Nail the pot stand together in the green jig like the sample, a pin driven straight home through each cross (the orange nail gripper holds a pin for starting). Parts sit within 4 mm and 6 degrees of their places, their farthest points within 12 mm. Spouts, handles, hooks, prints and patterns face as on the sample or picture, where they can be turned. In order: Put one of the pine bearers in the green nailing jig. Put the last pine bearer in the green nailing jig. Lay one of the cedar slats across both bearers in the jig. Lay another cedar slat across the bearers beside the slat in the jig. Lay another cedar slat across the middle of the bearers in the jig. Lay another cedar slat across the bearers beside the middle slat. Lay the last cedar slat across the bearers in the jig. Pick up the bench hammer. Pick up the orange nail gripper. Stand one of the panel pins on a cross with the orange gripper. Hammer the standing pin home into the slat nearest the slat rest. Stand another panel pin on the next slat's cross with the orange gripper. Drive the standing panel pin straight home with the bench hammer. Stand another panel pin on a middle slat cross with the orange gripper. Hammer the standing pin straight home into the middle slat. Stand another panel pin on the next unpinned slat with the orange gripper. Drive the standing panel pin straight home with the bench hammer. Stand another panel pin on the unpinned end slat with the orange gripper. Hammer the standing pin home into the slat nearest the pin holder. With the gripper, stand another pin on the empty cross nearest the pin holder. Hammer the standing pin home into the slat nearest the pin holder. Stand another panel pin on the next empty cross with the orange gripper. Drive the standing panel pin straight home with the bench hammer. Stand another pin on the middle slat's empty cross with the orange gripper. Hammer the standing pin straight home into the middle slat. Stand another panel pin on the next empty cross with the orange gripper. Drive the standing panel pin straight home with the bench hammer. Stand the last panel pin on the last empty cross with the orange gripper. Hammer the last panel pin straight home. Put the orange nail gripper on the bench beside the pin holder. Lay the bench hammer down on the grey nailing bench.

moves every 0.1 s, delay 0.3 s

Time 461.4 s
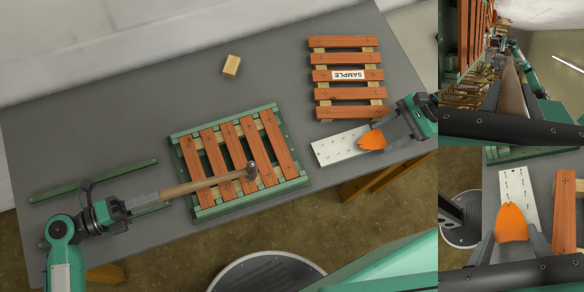C570 R605752348434571475465500594055e689652311 L469726304594493533494400498032e431734193

R453496484
R451498483
R450499482
R450499482
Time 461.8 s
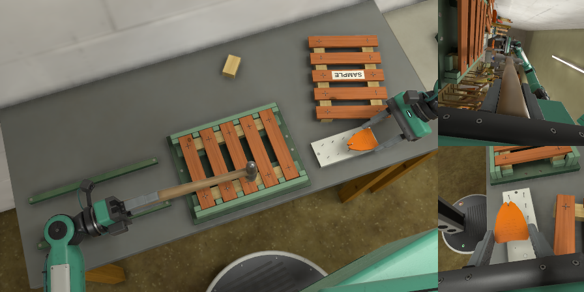C570 R593746344435571475465501594055e689650310 L469726303594493533493400498032e431734193

R449499482e484534520
R450499482
R450499483
R451500482
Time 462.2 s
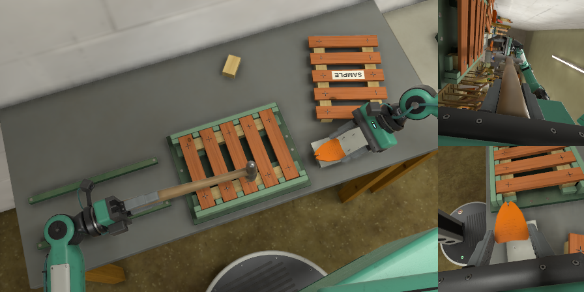C570 R572746337435571475465501594055e685663316 L469726303594493533493400498032e431734193

R452499483
R459499485
R470499489
R482499493
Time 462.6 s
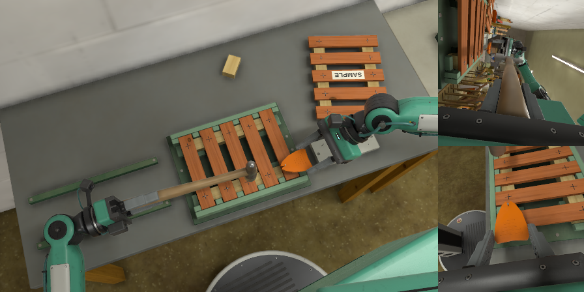C570 R551746330435571475465500593055e676678325 L469726304594493533493400498032e431734193

R493499496
R499499498
hold
hold
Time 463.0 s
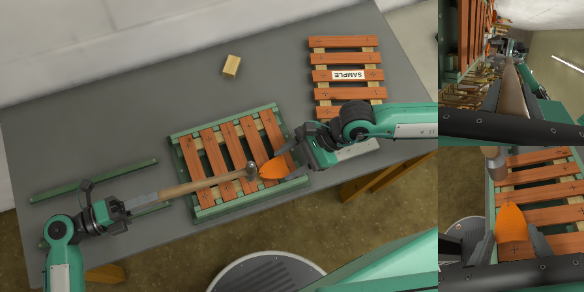C570 R539746326435572475465500594055e667689331 L469726303594493533493400498032e431734193

hold
hold
R501500499
hold
hold
R501499499
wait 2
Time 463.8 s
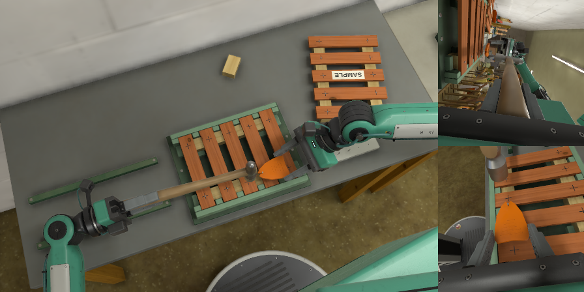C570 R539746326435571475465501594055e666689331 L469726303594493533493400498032e431734193

R491500495501500499500 L501500499
R482502492501500498500 L501502499500500498500
R478502491502500497500 L501502499
R480503492501500497500
R487504494501500498500
R495505497
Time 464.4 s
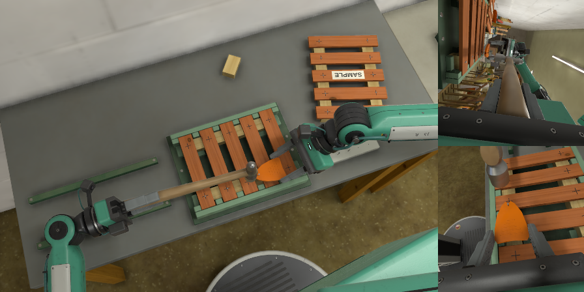C570 R536746324436573475465500594055e663692333 L469727303594494533494400498032e431734193

hold
R501501499
hold
hold
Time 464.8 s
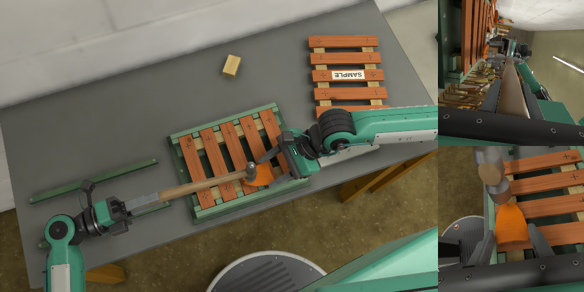C570 R530748322438575476465500594055e657697335 L469727304594494533494400499032e431734193

R501499499
R501498499
R501497499501500498500
R501497500501500497500
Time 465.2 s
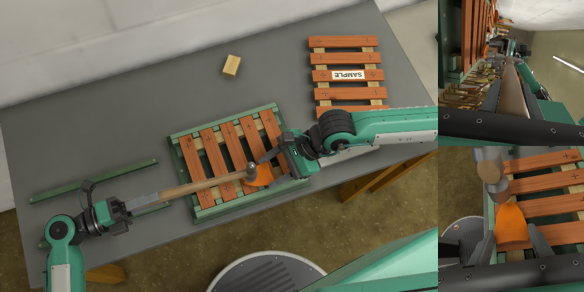C570 R530749322438575476465500594055e657697335 L469727303594494533494400499032e431734193

R501499500
R500501499
hold
hold
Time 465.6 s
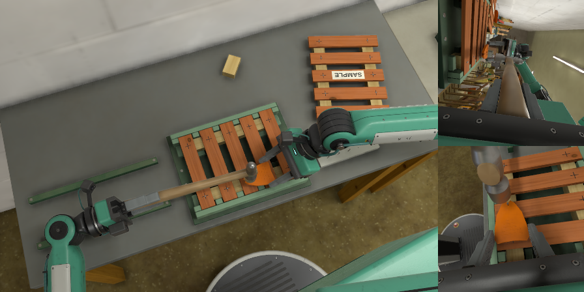C570 R530748323440577477465500594055e656697336 L469727303594494533494400499032e431734193

R501500499
hold
L502494500502500496500
L507478502503500491500
L513459505505500485500
L515449506506500483500
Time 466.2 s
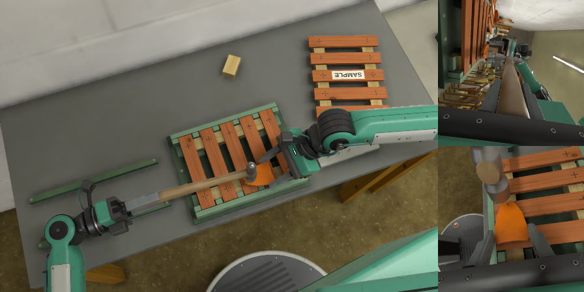C570 R530748322440576477465500594055e656697336 L469727303594494533494400499032e431734193

L512465503505501487500
L495546497496501512500e490493497
L480608492489500531500e475482489
L492526496497500507500
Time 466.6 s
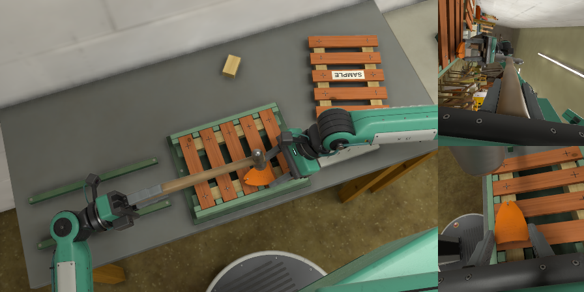C570 R530748322440576477465500594055e656697336 L473714305592478532479402493032e435738196

L514417503510500473500
R501499499500500500500 L507472501503500495500
L486575492493500521500
L487545494495500512500e487490494
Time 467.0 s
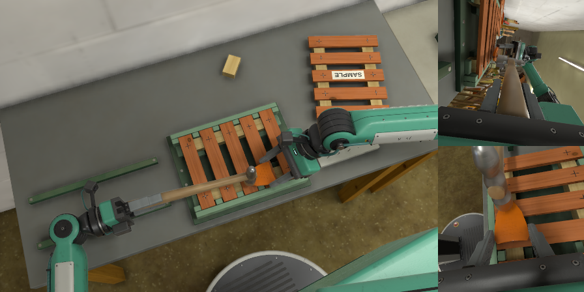C570 R530748322440577477465501594055e656697336 L470732305594494533493400499032e432736194

R497499498501500499500 L502449499506500483500e506504505
L504453500504500489500e503502503
L493500495500501498500
L489519495498500503500
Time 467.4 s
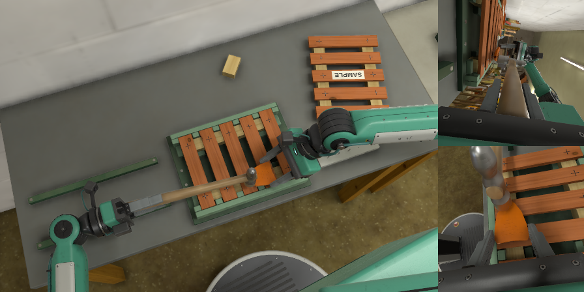C570 R531748323441577477464501593055e656697336 L470734304594496533496400499032e432735194

L495507497500500499500
hold
L501497499
hold
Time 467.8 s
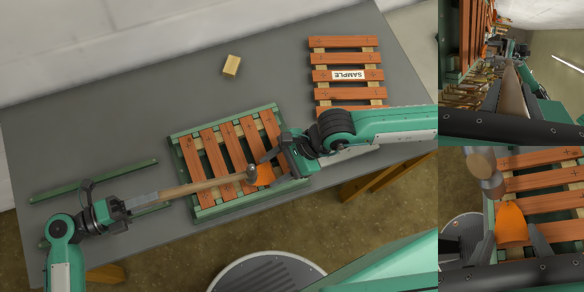C570 R531748323441578477464500593055e656697336 L469727304594494532494400498032e430734193

hold
hold
hold
hold
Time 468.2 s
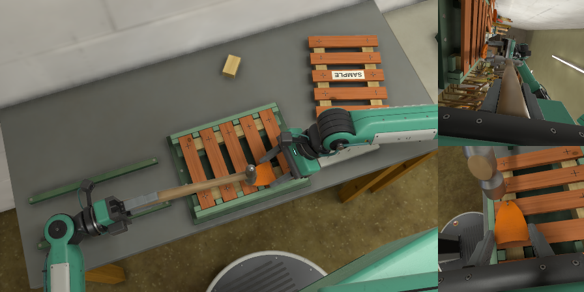C570 R531748323441578477464500593055e656697336 L469727304594493532493400498032e431734194

hold
hold
hold
hold
R498500498501500501500
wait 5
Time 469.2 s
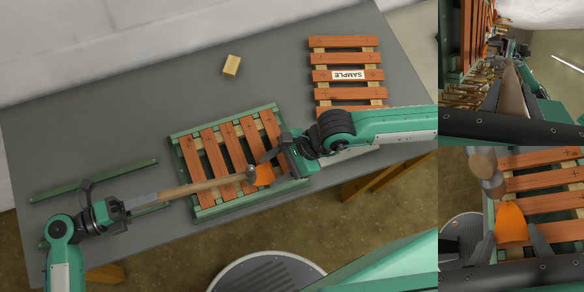C570 R530748322441577478464499593055e656697336 L469727304594493532493400498032e431734193

L508477505503500491500
L515457509505500485500
L518448509506500482500
L513465505504500488500
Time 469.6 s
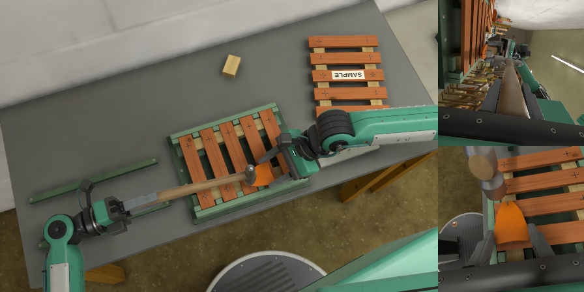C570 R530749322440577478464499593055e656697336 L469724304594489532490401497032e431735194

L495545498496500512500
L479608491489500531500
L492528495497500507500e491494496
L514415503510500473500e516512511
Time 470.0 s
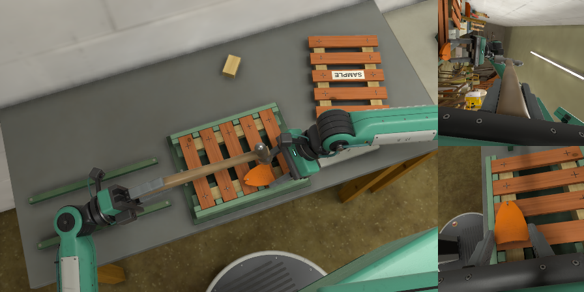C570 R530749322440577478464499593055e656697336 L475712307592476532477403492032e436739198

R501500499499500500500 L508471501503501494500e501502504
L486575492493501521500
L487543494495500512500
L502448500506500483500
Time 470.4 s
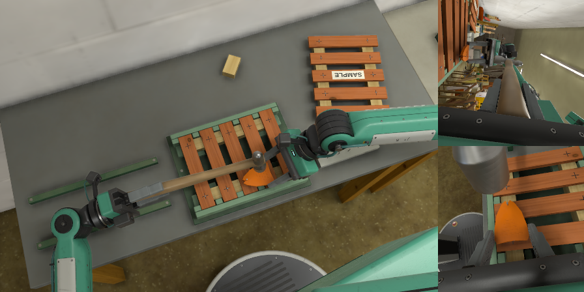C570 R530748322441577478464499593055e656697336 L474715307593479532480402493032e433737197

L504454500504500489500
L494500495501501498500
L491519495498500503500
R499500499500500499500 L495507497
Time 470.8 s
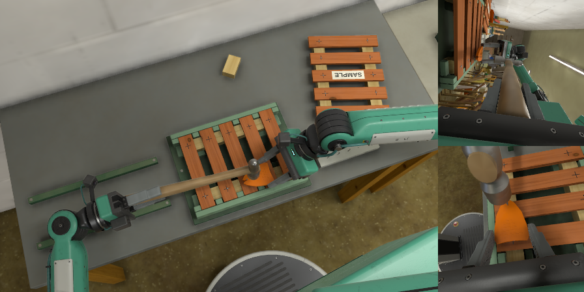C570 R530749322441577477464500593055e655698336 L471721306594487532488401496032e432736196

hold
hold
hold
hold
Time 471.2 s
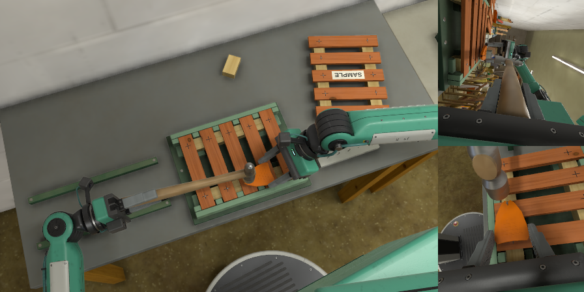C570 R530749322441578477464501593055e655698336 L468727305594493532493400498032e431735195

L501497499
hold
L501497500
hold
L501497499
hold
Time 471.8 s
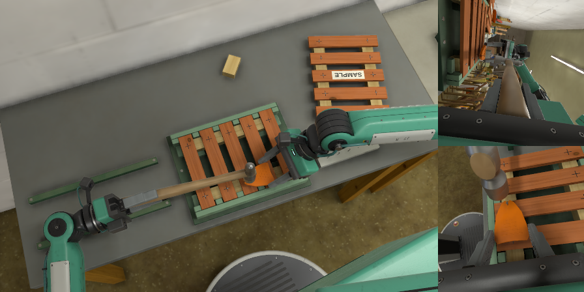C570 R530749322441578477464501593055e655698336 L468727305594492532493400498032e431735195

L505487500502500494500
L512468504504500488500
L517453506506500484500
L517449506506500482500
L505501501501500498500e500500502
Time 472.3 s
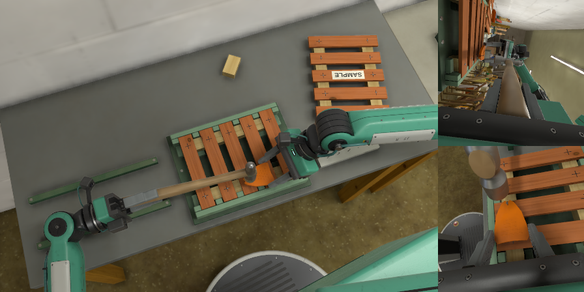C570 R530749322441578477464501593055e655698336 L469725305594491532491400498032e432735195

R501499499 L484593494491500527500e477483490
L482582492492500524500e480485491
L506455500505500484500e512509506
R499499499501500500500 L515431504507500479500e515512509
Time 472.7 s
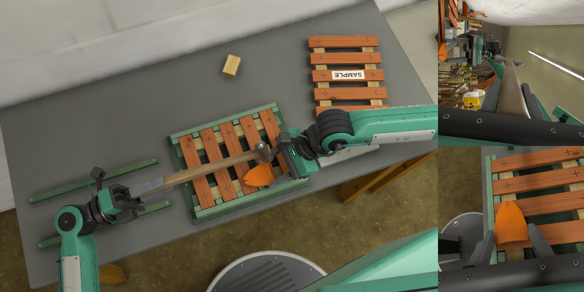C570 R530749322441578477464501593055e655698336 L475713308592475532476403493032e436739198

L493533495497501509500e495496498
L482575492492500520500e487490492
R498499499501500499500 L494491497501500496500e501501500
L506443501506500482500e511508506
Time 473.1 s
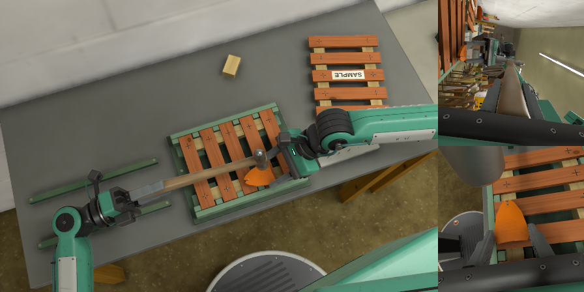C570 R530749322442578478464500593055e655697336 L474716307593480532481402494032e434737197

L498476497503501493500e503502502
R499500499 L490517495499500503500e497498497
L492515496499500503500e497498498
Le503502501
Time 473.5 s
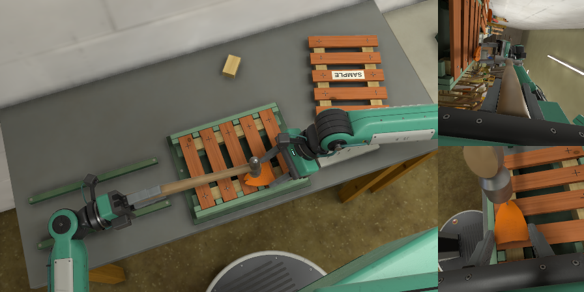C570 R530749322443579478464500593055e655697336 L471722306594486532487401496032e432736196

L501497499
hold
L505487500502499494500
L513468501504499488500
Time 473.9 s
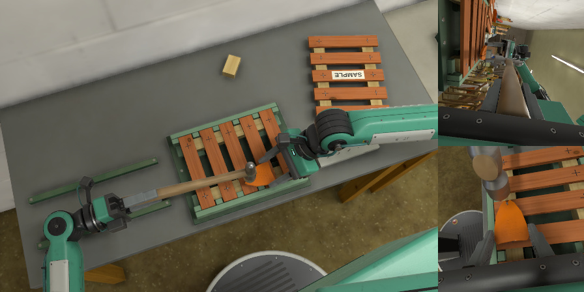C570 R530749322443579478464500593055e655698336 L468727305595493532493400498032e430734195

L518454502506500483500
L517450503506501482500
L504501501501501498500
L484593494491500527500
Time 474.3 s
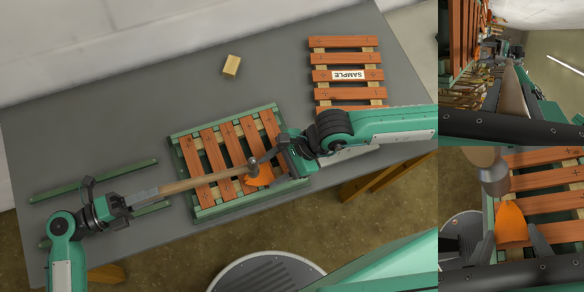C570 R530749322442579478464500593055e655698336 L471721306593486533487401496032e432736195

L483581492491500523500
L506456500505500485500
L515431503507500479500
R500500499500501500500 L493536495497501509500e489492497
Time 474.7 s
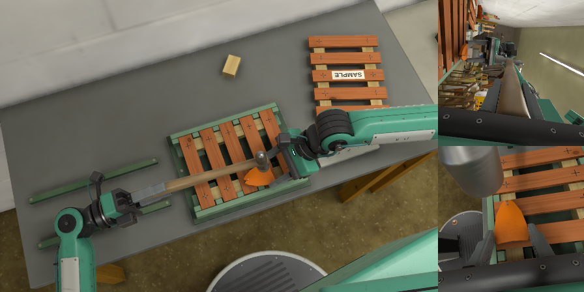C570 R530749323442578478464500593055e655698336 L472727307594492532492400497032e433736196

L482576492492500521500e479485491
L494490497501500496500e499500500
L506443500506500482500e511509505
R500499498501500501500 L498477497503501492500e504503502
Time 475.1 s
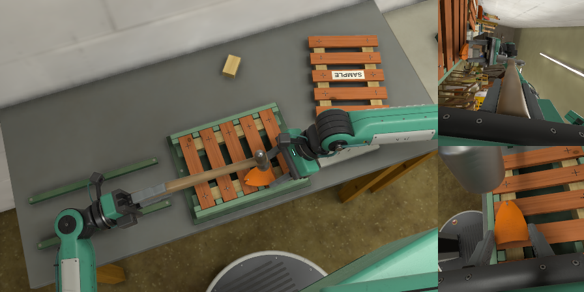C570 R531749322442579478465500594055e654698337 L473727306594490532491400497032e433736196

R499500498 L490517495499500503500e497497498
L492515497499500503500e498498498
L498502498e503502501
Le505504502
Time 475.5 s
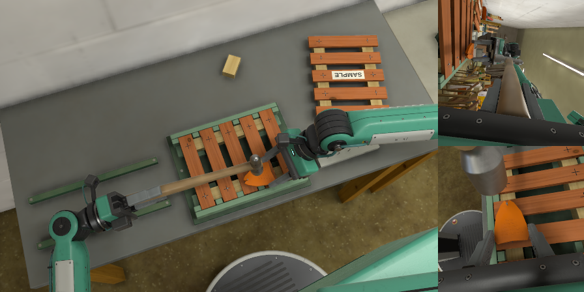C570 R530749322443579479465500594055e654698337 L471723305594487532487401497032e432736195

hold
L504487500502500494500
L512469500504500488500
L518455501506500484500
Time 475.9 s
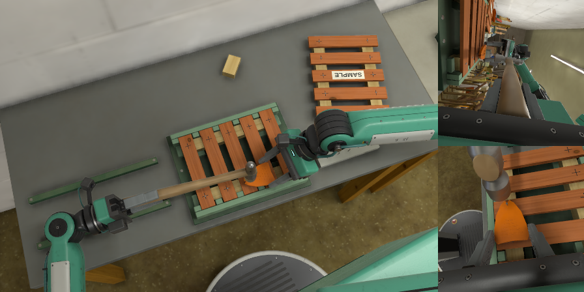C570 R530749322443579479465500594055e654698337 L469727305594492532492400498032e431734195

L517450502506500482500
L504501501501500498500
L484593494491500527500
L483582493492500524500
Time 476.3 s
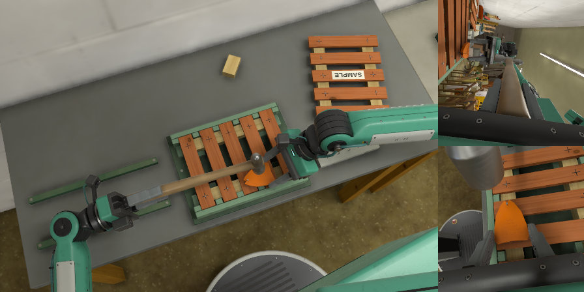C570 R530749322443579479465500594055e654698337 L474714305592477531478403493032e436739196

R499500499 L506455500505500485500
R499500499 L514434503507500480500
R500501499 L493540495497501511500e489492498
R499502499 L486568494493500518500e482487493
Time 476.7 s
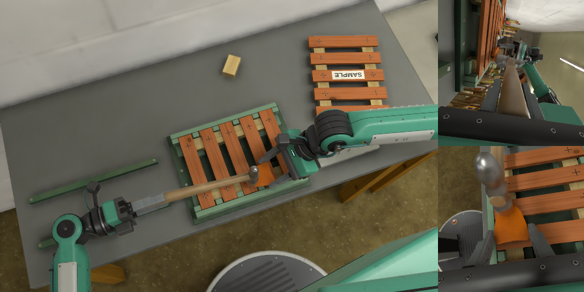C570 R530749322443579478464500593055e654698337 L470735304595498533498400500032e432735194

L504456501504500485500e508506505
R499500499 L513434503507500480500e514511508
L493538495497501510500e495497499
R498501498 L486569494493500518500e489492494
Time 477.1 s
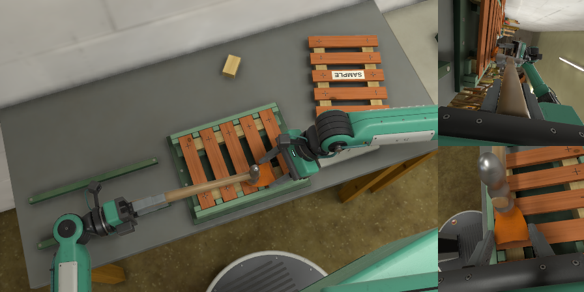C570 R530750322443579478465500594055e654698336 L471735304595498533498400500032e431735194

L504458501505500486500e510507505
R498500498 L512435503507500480500e514510507
R499501498 L492542494497501510500e496496498
R498502499 L486569494493500517500e490493494
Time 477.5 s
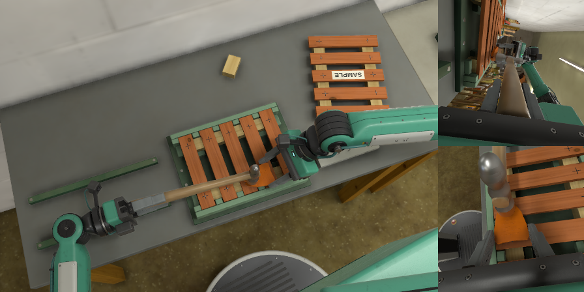C570 R530750322443579479465500594055e654698336 L471736305595499532498400500032e431735194

L505455501505500485500e511509505
R498500498 L513432503507500480500e514511507
R498500498 L493535495497501509500e496496498
L483578492492500520500e488490492
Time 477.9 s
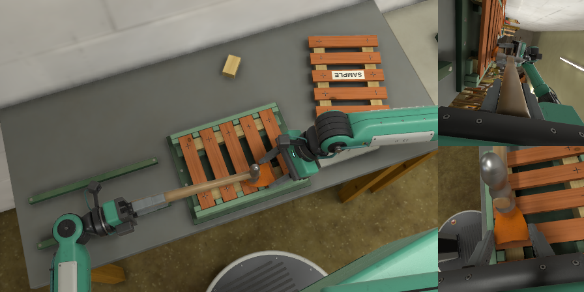C570 R530751323443579479465500594055e654698336 L470736304595498532498400500032e431735194

L494490496501500496500e502501499
L505443500506500482500e511508504
L498475498503500492500e503503502
L491517495499500502500e498499498
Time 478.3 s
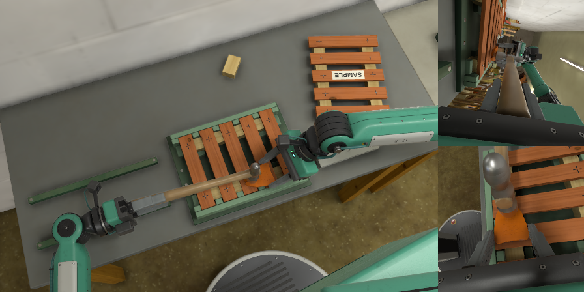C570 R530751323443579479465500594055e654699336 L470737304595500532500400501032e431734194

L492515497499500503500e497498499
L498502498501500498500e503502501
Le505504501
hold
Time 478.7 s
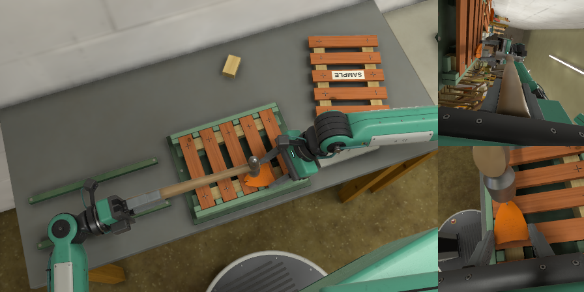C570 R530751323443579479465500594055e654699336 L470728304594492532493400498032e431735194

L499495496502500496500
L497491491503500495500
L497490490502500495500
hold
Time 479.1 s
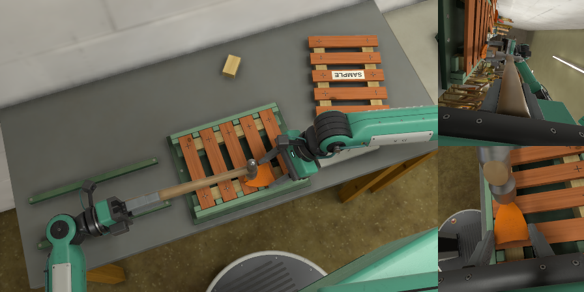C570 R530751323443579479465500594055e654699336 L469729304594493532494400499032e431735193

L500497498501500496500
L500498499
hold
R498499497500504500500
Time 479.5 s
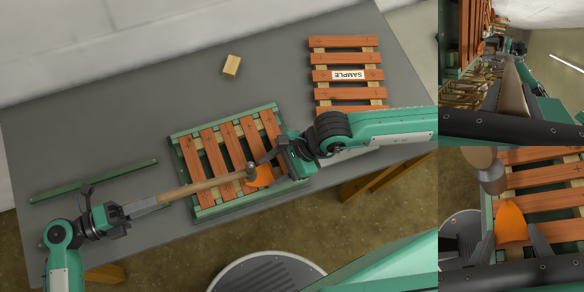C570 R530751323443579479465500594055e654699336 L468727301594491532491400497032e431734191

R499500494500512500500
R500500492500517501500
R500499491500519501500
R500499491500519500500e501513490
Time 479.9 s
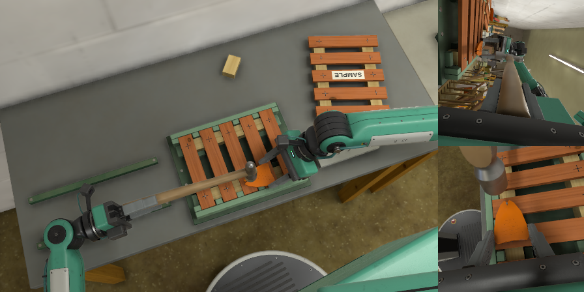C570 R530751322443580480467500594055e654699336 L468727301594490532490401497032e431734191

R500499490500518500500
R501499491500516500500
R503499493500513500500
R505499495500509501500
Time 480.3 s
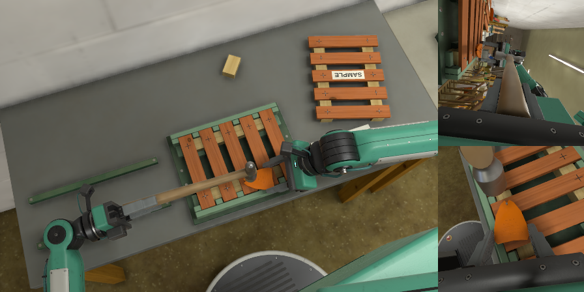C570 R531751319439580496493500600055e657703331 L468727301594490532490401497032e431734191

R506499497
R505499498
R503499499
hold
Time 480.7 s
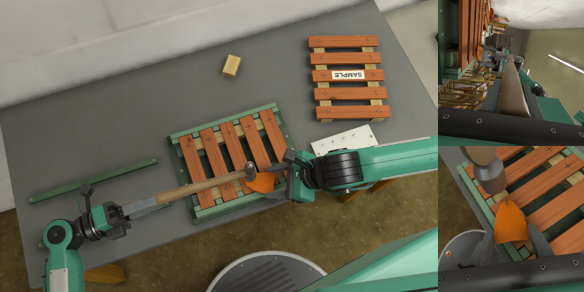C570 R532751317440579508512500599055e657709326 L468727301594490532490401497032e431734191

hold
R508494498
R514490499500499500500
R510490507500493500500
